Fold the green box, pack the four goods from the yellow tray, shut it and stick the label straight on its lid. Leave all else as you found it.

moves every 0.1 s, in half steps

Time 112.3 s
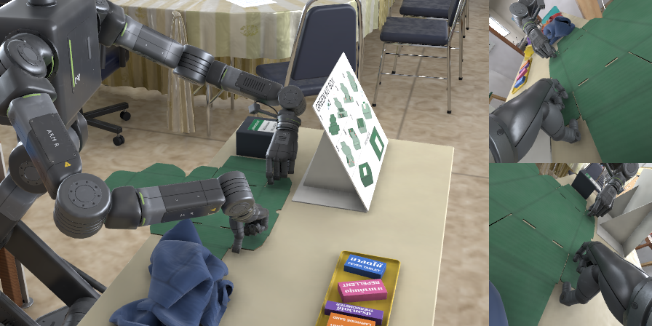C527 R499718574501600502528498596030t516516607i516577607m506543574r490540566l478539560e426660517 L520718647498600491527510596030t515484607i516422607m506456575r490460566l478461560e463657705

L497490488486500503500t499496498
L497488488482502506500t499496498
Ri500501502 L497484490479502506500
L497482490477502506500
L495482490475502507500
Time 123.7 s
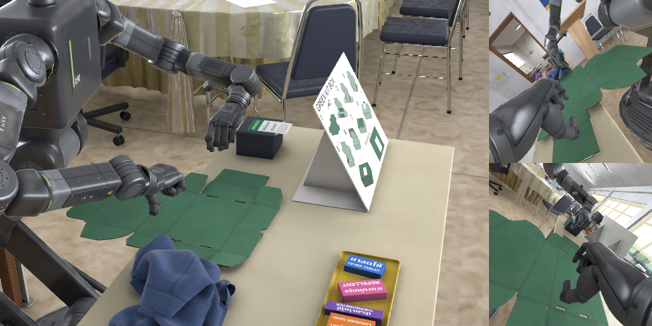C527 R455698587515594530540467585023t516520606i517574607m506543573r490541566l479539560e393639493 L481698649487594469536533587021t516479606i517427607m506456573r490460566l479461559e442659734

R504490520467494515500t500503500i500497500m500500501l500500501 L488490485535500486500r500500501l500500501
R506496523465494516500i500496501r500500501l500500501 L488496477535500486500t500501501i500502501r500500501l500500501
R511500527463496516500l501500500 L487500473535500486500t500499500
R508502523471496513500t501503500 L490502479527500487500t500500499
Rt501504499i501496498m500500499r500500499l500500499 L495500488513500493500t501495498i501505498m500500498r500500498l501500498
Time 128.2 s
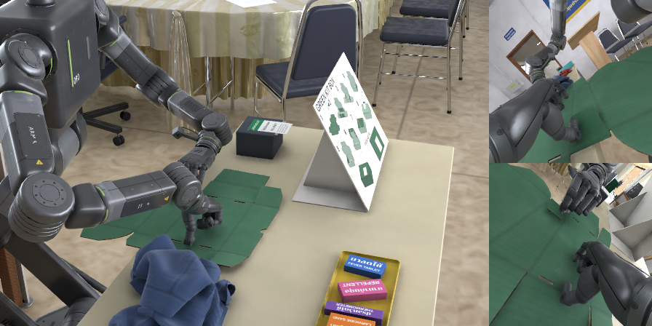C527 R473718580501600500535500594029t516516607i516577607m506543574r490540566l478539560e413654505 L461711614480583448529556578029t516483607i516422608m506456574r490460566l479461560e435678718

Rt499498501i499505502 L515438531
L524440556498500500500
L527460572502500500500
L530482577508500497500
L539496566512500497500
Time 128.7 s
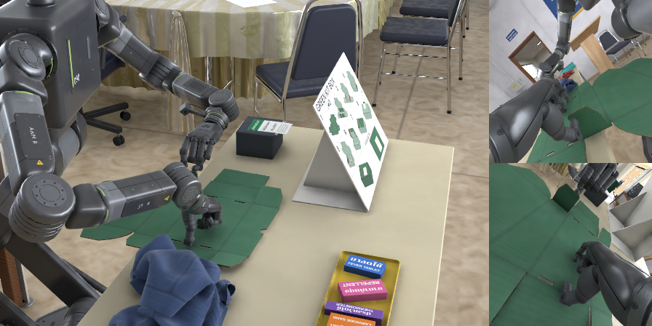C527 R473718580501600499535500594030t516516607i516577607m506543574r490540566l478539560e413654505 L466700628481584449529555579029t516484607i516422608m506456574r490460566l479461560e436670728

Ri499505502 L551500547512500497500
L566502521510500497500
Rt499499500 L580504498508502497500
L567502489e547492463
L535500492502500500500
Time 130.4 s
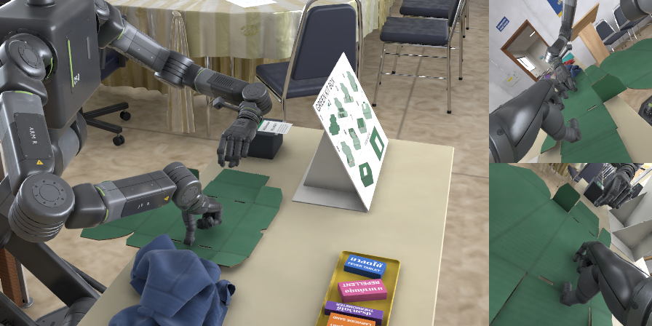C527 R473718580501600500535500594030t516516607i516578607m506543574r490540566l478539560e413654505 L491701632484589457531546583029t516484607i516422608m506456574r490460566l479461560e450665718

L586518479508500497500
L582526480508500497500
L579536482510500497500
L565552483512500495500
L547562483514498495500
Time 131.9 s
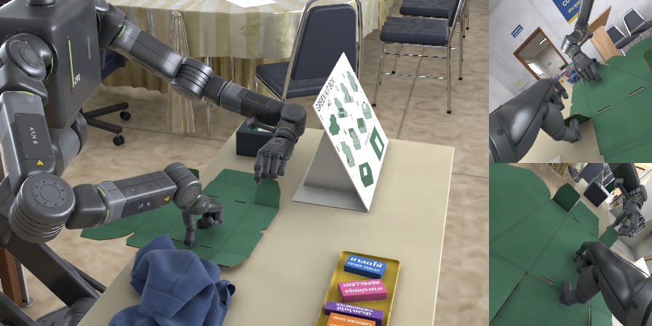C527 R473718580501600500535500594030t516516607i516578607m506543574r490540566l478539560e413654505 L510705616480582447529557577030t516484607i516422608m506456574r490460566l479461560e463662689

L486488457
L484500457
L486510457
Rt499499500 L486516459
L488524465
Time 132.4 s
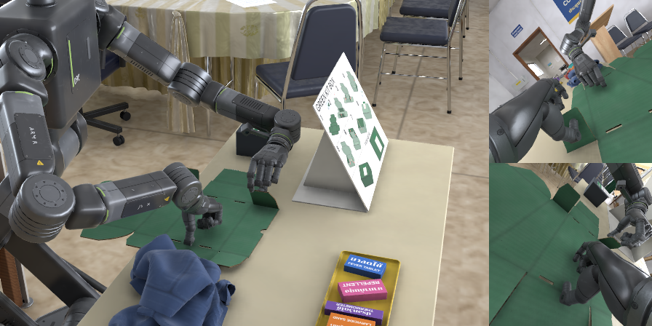C527 R473718580501600500535500594030t516516607i516578608m506543574r490540566l478539560e413654505 L506705603479582446528557577030t515484607i516422608m506456574r490460566l479461560e462664684

L489532469
L492540477t501499500
L494540482
L497528492
L496514498
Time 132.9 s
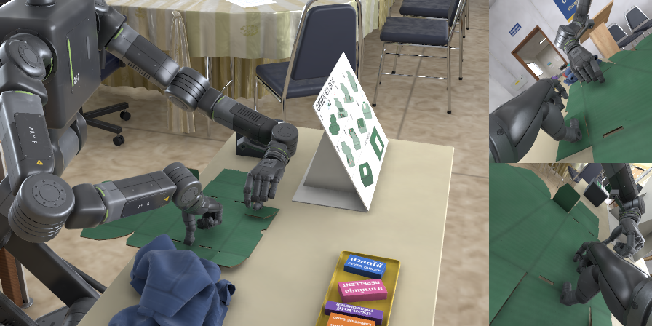C527 R473718580501600500535500594030t516516607i516578608m506543574r490540566l478539560e413654505 L504711598480582447528557577029t517484607i516422608m506456574r490460566l479461560e462665678

L499486508
L506454519e504496540
L516438541e509488551
L522446560498500500500t500501500e509484551
L528470574504500500500e509484545
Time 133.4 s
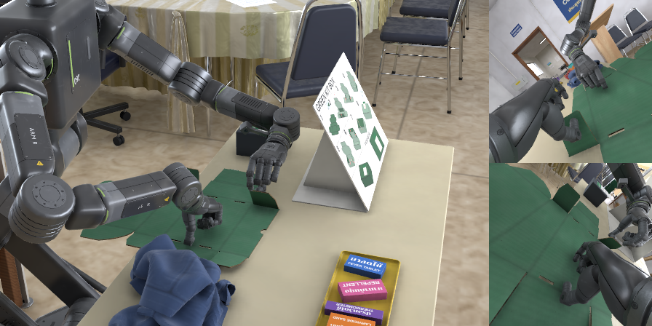C527 R473718580501600500535500594030t516516607i516578608m506543574r490540566l478539560e412654505 L506703603480582447528557577029t516483607i516422608m506456574r490460566l479461560e463663687

Rt499498501 L530486577510500497500e510480541
L520498578512500497500
L508498580514502495500
L492500583516502494500
L479500587518500494500
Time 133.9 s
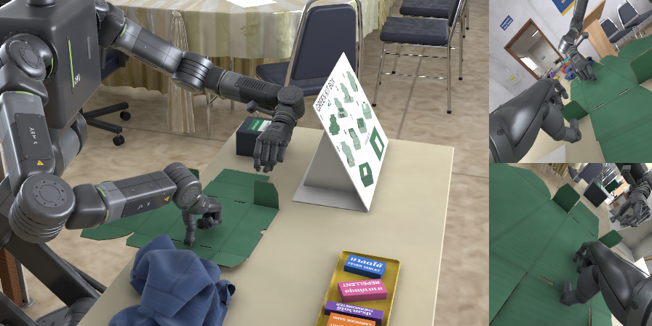C527 R473718580501600500535500594030t516516607i516578608m506543574r490540566l478539560e413654505 L510700626484589457531546583030t516484607i516422608m506456574r490460566l479461560e462660701

L471506587518500494500
Rt499499500 L470510585519500494500e472488579
L472518581523500494500
L473526575529500491500
Ri498506502 L477540555531502489500
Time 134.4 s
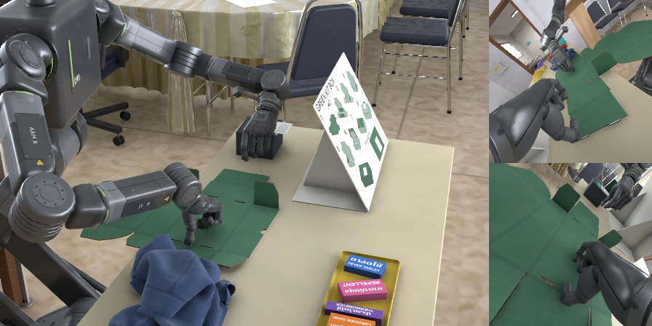C527 R473718580501600500535500594030t516516607i516578608m506543574r490540566l478539560e412654505 L503704649491597476533526591030t516484607i516422608m506456574r490460566l479461560e454658721

Ri499506502 L483548534531502489500
L493534515519500494500
L498514504
L502502500502500500500
hold
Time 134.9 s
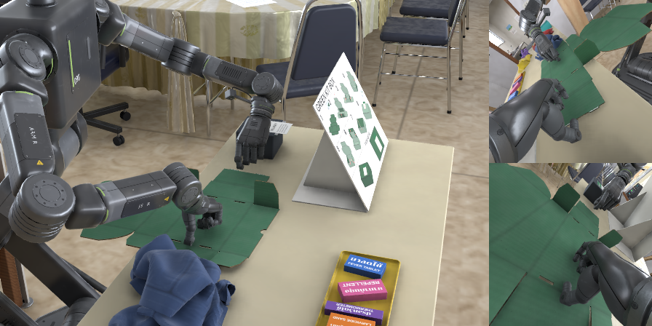C527 R473718580501600500535500594030t516516607i516578607m506543574r490540566l478539560e413654505 L500711654496599490535511593030t516484607i516422608m506456574r490460566l479461560e453657724

hold
L502512500
L502526500
L502534500
L502530498
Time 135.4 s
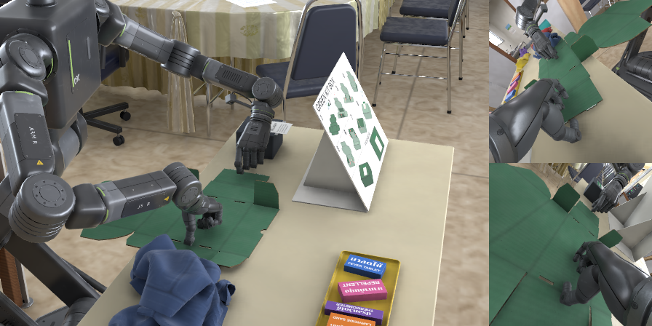C527 R473718580501600500535500594030t516516607i516578607m506543574r490540566l478539560e413654505 L501715654496599490535510593030t516484607i516422608m506456574r490460566l479461560e453659723

L500522498
L500514496
L497506488
L494504481
L492504477498500500500t499500500
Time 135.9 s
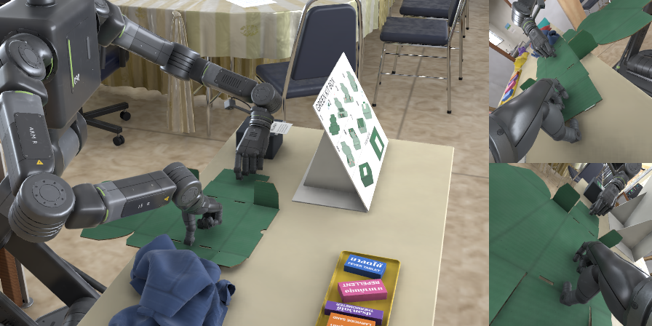C527 R473718580501600500535500594030t516516607i516578607m506543574r490540566l478539560e413654505 L500718653496599491535510593029t516484607i516422608m506456574r490460566l479461560e452660721

L494502479
L497502486
Lt500498500
L497498492494500503500
L497494492488500505500
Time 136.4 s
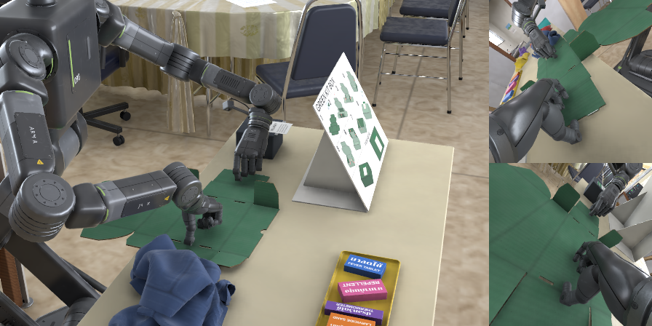C527 R473718580501600500535500594030t516516607i516578607m506543574r490540566l478539560e413654505 L499717650497599489534511593031t516486608i516422608m506456574r490460566l479461560e452661721

L497492494483500508500t499496499
L499488494479502508500t500496498
Rt500499501 L499486494477502508500t500495497
L499484494477500508500
L497484494475500509500t499495497
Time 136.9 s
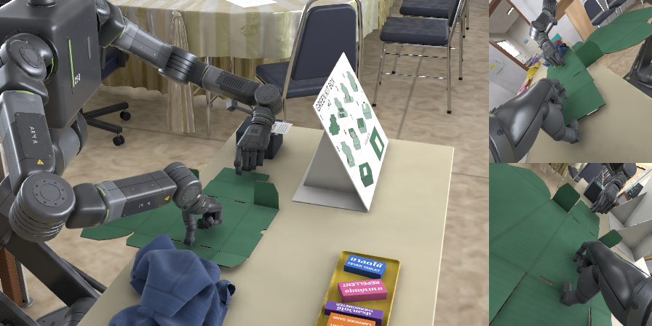C527 R473718580501600499535500594030t516516607i516578607m506543574r490540566l478539560e413654505 L499715651490596473533529590030t516485608i516422608m506456574r490460566l479461560e450663721

L497484492477502508500
Rt499500500 L497484490479502508500
L497484488479500508500e501504494
L497486488483500508500
L499484490486502505500
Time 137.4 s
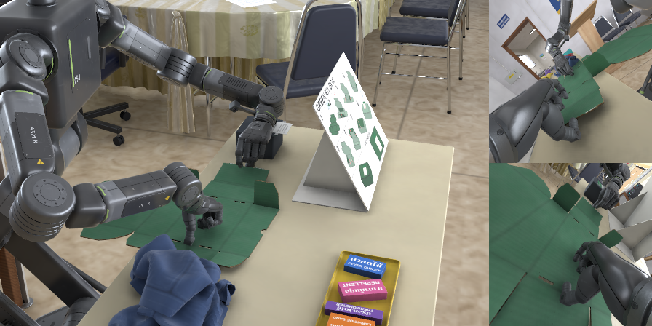C527 R473718580501600499535500594030t516516607i516578607m506543574r490540566l478539560e413654505 L499711651484588456530547583027t515482606i516422608m506456574r490460566l479461560e450664720

L496478482
L494470477t500499499
Ri498504502 L491466469
Ri498504503 L488468465498500502500t500500499
L488468463t500501500
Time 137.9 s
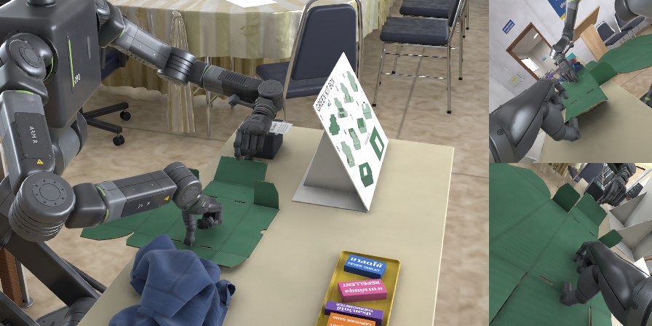C527 R473718580501600500535500594030t516516607i516578607m506543574r490540566l478539560e412654505 L498703646483587454530549582027t516481606i516422608m506456574r490460566l479461560e450663721

L486466463
L485458455t500502500
Rt499500500 L483450451
L482452445
L480456442t500501500e513494491
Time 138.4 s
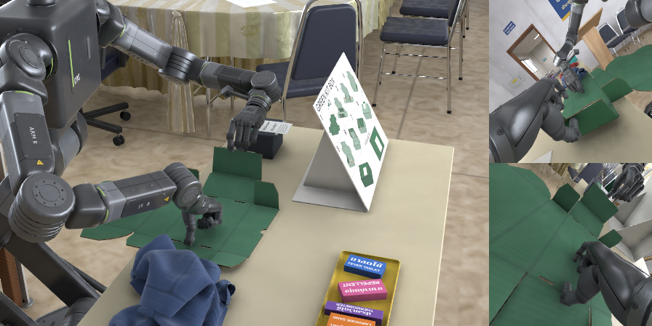C527 R473718580501600500535500594030t516516607i516578608m506543574r490540566l478539560e412654505 L493692635483587453530550581028t516483607i516422608m506456574r490460566l479461560e451663720

L480464438
Ri499504502 L477472434t500501500
L477484432t500501500
L480490440
L499496488
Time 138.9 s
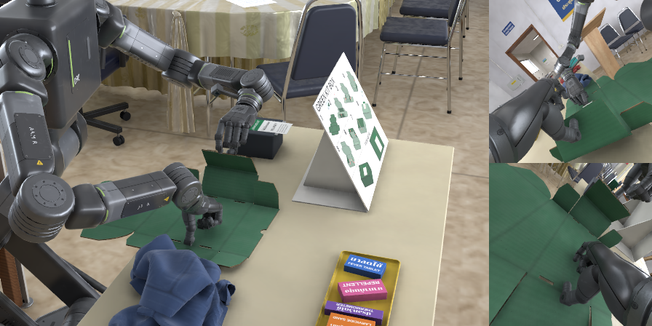C527 R473718580501600500535500594030t516516607i516579607m506543574r490540566l478539560e412654505 L487685618482587453530550581029t516484607i516422608m506456574r490460566l479461560e454663715

L516498541500500500500
Ri499503503 L527502572506500497500
L527502572510500495500e500474536
L524498558518500494500
Ri499503502 L518490542525500491500
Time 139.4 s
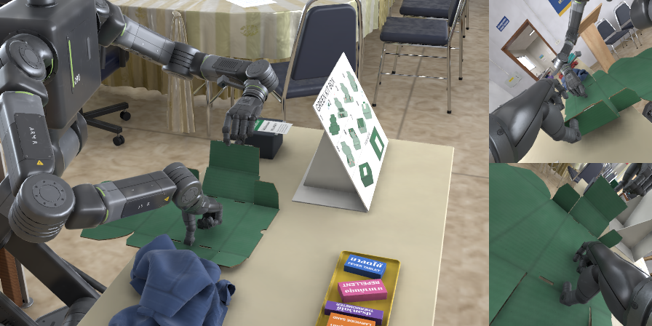C527 R473718580501600500535500594030t516516607i516578608m506543574r490540566l478539560e412654505 L492686631485589458531545584030t516484607i516422608m506456574r490460566l479461560e454659722

L510474519529500489500
L502468504529500491500
L500476498519500494500
hold
hold
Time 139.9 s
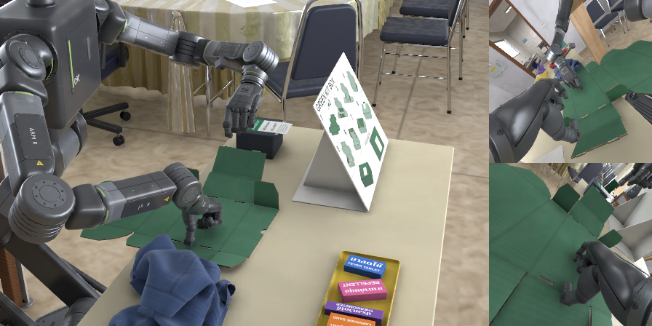C527 R473718580501600500535500594030t516516607i516578607m506543574r490540566l478539560e413654505 L493681635492597478534524591030t516484607i516422608m506456574r490460566l479461560e458651723

Ri499502502
hold
Lt501501503i499497505m500500504r500500501
Lt503508512i500488514m499499520r500502512l501501504
Lt500517516i502478516m498472544r499493537l501499526
Lt497524511i504478509m498446544r495457553l497476546
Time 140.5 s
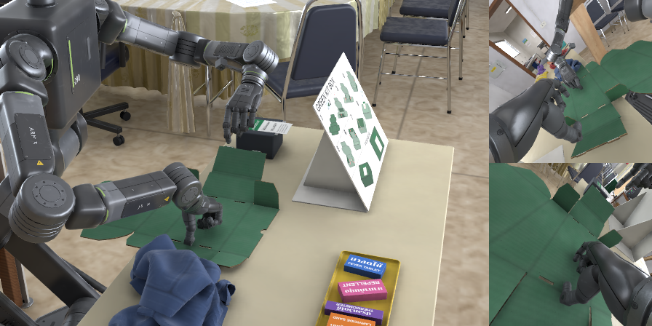C527 R473718580501600500535500594030t516516607i516578607m506543574r490540566l478539560e413654505 L494681636492597477534524591048t518493619i516408622m505453599r490462583l480463568e458651723

Rt499500501 Lt499518504i505487502m499448526r498432539l492442538
Lt500510500i503495500m500464506l492441516
Lt500504500m500484500r501476500l497465498
Ri499501502 Lr500492499l500487495
Lr500497499l500493496
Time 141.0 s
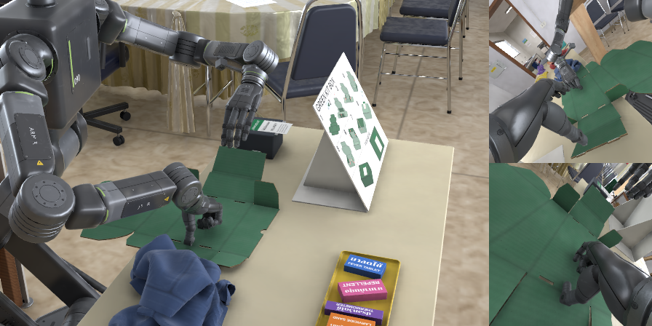C527 R473718580501600500535500594030t516516607i516578607m506543574r490540566l478539560e413654505 L493681635492597477534524591096t515512623i521396625m504395625r488396622l472401605e458651723

L498500500t500497501i500503501m500503500r500502499l500499500
L474498497502500496500t500492501i500508501m500509500r500509500l500506503
Rt499500500 L447500495505500493500t500487501i500511500m500512500r500512500
L431502497507500491500t500487500m500512500r500512500l501507503
L431506495507498491500t500489500i501504498m500512500r500512500l501507503
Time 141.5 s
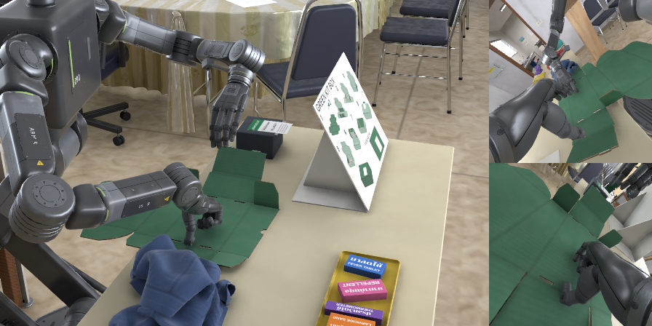C527 R473718580501600500535500594030t516516607i516578607m506543574r490540566l478539560e413654505 L484681635496598480535520592076t516499624i520408626m504407625r487407622l472405607e455652727

L433510493507498489500t499488500i501506499m500512500r500512500l500511502
L435518493509500487500t500486500i500512500m500512500r500512500l500514501
L439528492509500487500t500488500i500513500m500512500r500512500l500512500
Ri499501502 L447538489511498485500t500490500i500512500m500512500r500512500l500511500
L459548488511498485500t500491500i500512500m500512500r500512500l500512500
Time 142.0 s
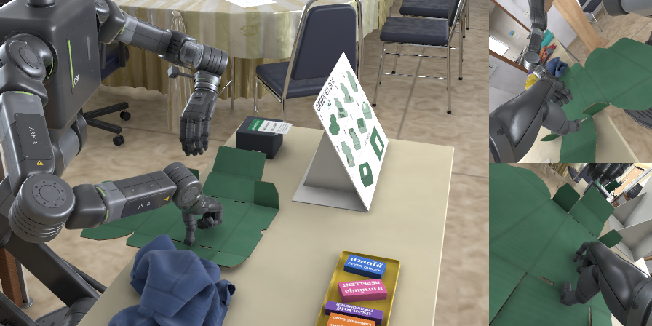C527 R473718580501600500535500594030t516516607i516578608m506543574r490540566l478539560e413654505 L468687633509599489535508593042t515481624i521423625m504426625r487426622l472424609e450654731

Rt498500500 L473552489511500485500t500491500i500512500m500505500r500505500l500505500e493514493
L487536491t500496500i500505500m500505500r500505500l500505500
L498512496502500496500t500497500i500505500m500503500
Lt500497499i500502499m500502499
Ri499500502 Lt501486496i500508498m500504498
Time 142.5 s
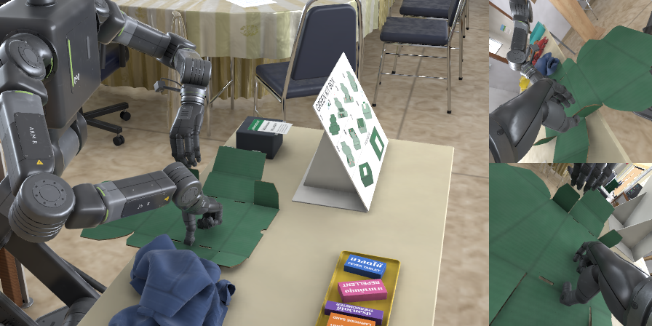C527 R473718580501600500535500594030t516516607i516578608m506543574r490540566l478539560e413654505 L464694632516598493535500594023t515473624i521435625m504435625r488435622l472433609e449656730

L502502502t500499500i500499500m500501500r500501500l500501500
L502516502t500495499i500502500m500502500
L502530500t499505502i500498501m500500501r500501500l500502500
L504536500t500498500i500501500l500501500
R498512498 L504538502502500500500t501490497i500505499m500503499r500502500l500502500
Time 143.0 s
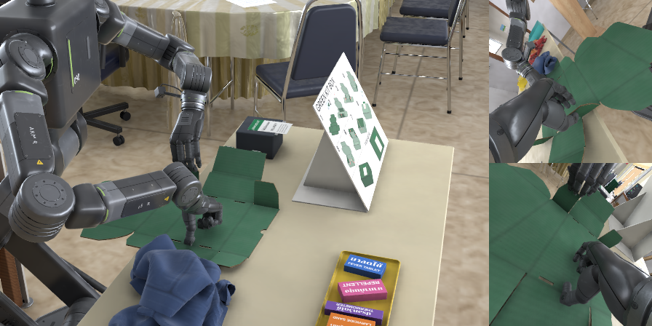C527 R473718580501600500535500594030t516516607i516578608m506543574r490540566l478539560e413654505 L464699632516598493535501594017t515468624i521436625m504436625r488436622l472434609e447657730

R498488498 L502538502t500501500i500499500m500501500
R498460498500498502500t499501500 L502534500t500495499i500503500m500502500r500505500l500505500
R498444498508494499500t501500500 L500520500t499505502i500499501r500502500l500502500
R498446498514490497500i500500498 Lt500501502i500503501m500504501r500505500l500505500
R494458497519486494500 L498500500500500500500t500500501i500503500m500504500r500505500l500505500
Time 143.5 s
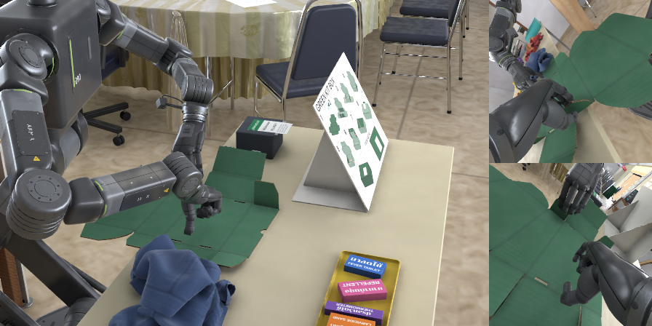C527 R473709580501600505531495595030t515516607i516578609m506543574r490540566l478539560e411650502 L464706632516599494535500594011t515466624i521439625m504440625r488440622l472439609e445660730

R494466497523482494500t501500500 L500498504t500497501i500505500m500505500r500505500l501506500
R493484493524482496500 L506498518500498500500t500495500i500505500m500506500r500506500l501506500
R497496490522484496500 L514498535500496500500t500496500i500505500
R497502494514490497500 L515500545500494500500t500495500i500505500m500505500
L515500547500492500500t501493498i500504499m500503499r500504499l500503500
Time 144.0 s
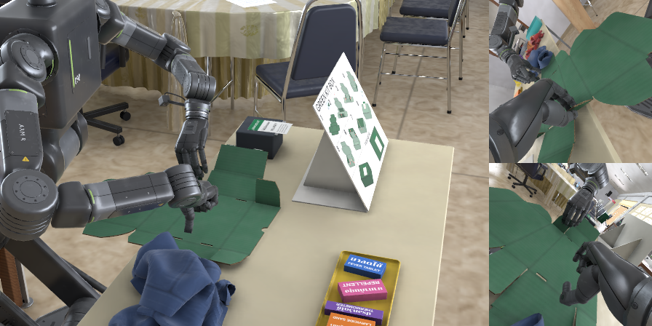C527 R472705579504597523517476596030t516516607i516578608m506543574r490540566l478539560e407650501 L467706638516599495532500595002t515463625i521445626m504446626r487448622l473447609e443657735

L509500545500488500500t503477490i499511495m500506496r501504498
L505500546500482500500t505464480i498518491m501510494r501506497
R500498500 L498500540500474500500t506461477i498519490m501511494r501507497
L491500531500466500500i497519490m501512494r501507497l500501500
L482500516500462500500
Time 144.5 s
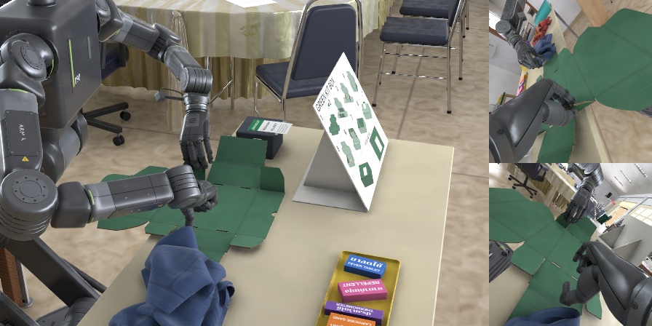C527 R472705579504597524517476596030t516516607i516578608m506543574r490540566l478539560e407650501 L467706648517598497514500599000t516459624i522448625m505446625r487447622l472449609e435653744

L480500504500462500500r502509496
L488500499500476500500
L494500499
L500500500
hold
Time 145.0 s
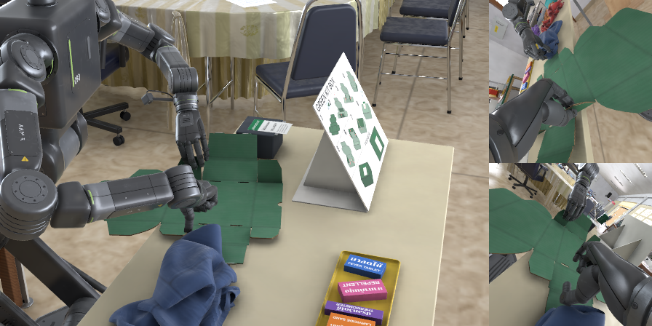C527 R472705579504597523517476596030t516516607i516578608m506543574r490540566l478539560e407650501 L464706649517598500497500600000t515460624i519448624m505446625r487447623l472450609e431654745

hold
hold
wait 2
L500500502500484502500
L502498504500474502500t503470485i500514494m500510495r502508497
L502494502502480500500t501489496i500505498m500503498r501503499
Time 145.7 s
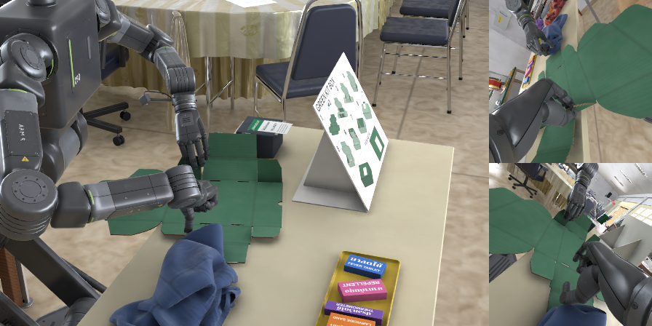C527 R472705579504597523517476596030t516516607i516578608m506543574r490540566l478539560e407650501 L464706649517599502487500599000t515461624i519449624m505446626r487445623l472450609e430655745

L500490502502490500500t501500500i500499500m500500499r500501500l500499500
L500492500500496500500t501500500i500498500m500499500r500500499l500498500
Lt500500499i500497500m500498500r500499499l500497500
Lt500500499i500497500m500498500r500498499l500497500
L500492500t500504500i500494501m500494500r500496499l500495500
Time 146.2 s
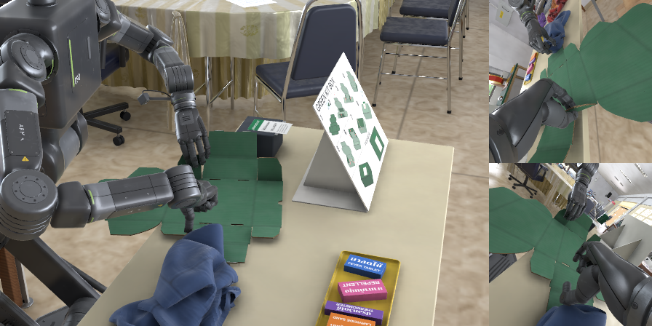C527 R472705579504597523517476596030t516516607i516578608m506543574r490540566l478539560e407650501 L464705649517599503485500599004t515464624i519445624m505443625r487443622l472447609e430655745

L500466500t500511500i501488501m500489500r501489499l500483500
L504440500m499490500r501491499
L527444489500502504500t500506500i501493500m499494500r501493500l500490500
L554468476501504506500i501497500l500497500
L575492464499506508500r500499500
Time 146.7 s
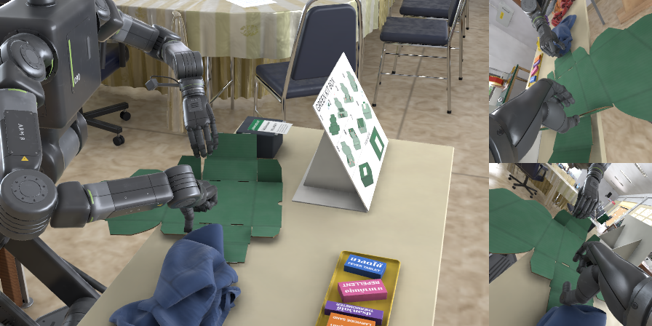C527 R472705579504597523517476596030t516516607i516578608m506543574r490540566l478539560e407650501 L470694647515599503486499599025t515474624i520433625m504433625r488432622l472431610e437653742

L585508461499506510500
L585526463497508512500
L577544466497508514500
L554566476497508514500
L533576487499508512500
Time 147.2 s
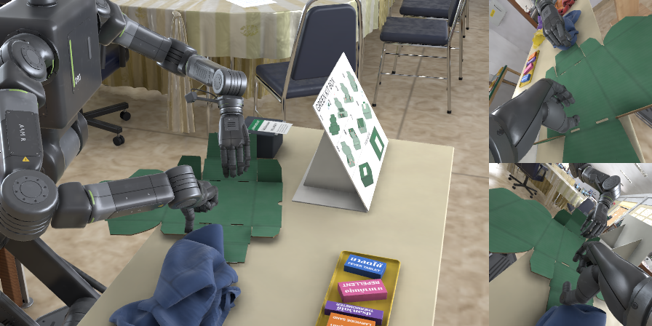C527 R472705579504597523517476596030t516516607i516578608m506543574r490540566l478539560e407650501 L490706637501600501494500600026t515474624i521433625m504432625r488432622l472431610e449659727

L516562494499506508500
L504538498
L498524502
L498520502
L498516502
